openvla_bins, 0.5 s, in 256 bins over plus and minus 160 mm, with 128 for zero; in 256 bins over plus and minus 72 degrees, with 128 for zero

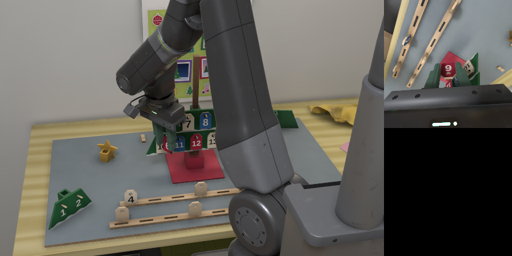R -65 36 1226, 7 79 61, -76 -35 55, 30. Base. Camera 838, 1 -85 -53

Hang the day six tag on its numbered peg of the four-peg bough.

140 101 133 128 64 89 0 128 128 128
